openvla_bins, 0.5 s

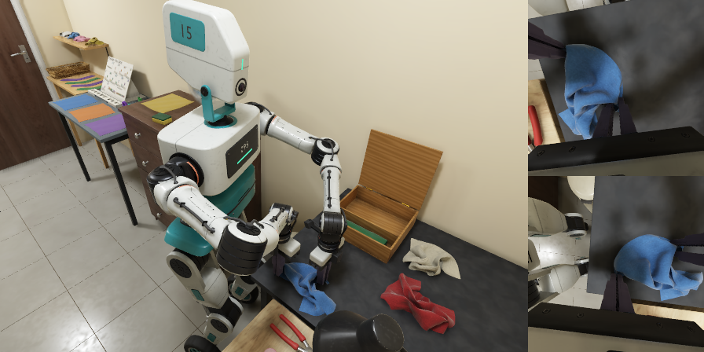R 48 323 1019, -1 82 58, 74 40 -55, 2. L 198 349 1015, 0 82 58, 68 -43 60, 12. Base. Camera 883, 0 -82 -58

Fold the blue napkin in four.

128 128 128 128 128 128 0 128 128 128 128 128 128 17 128 128 128
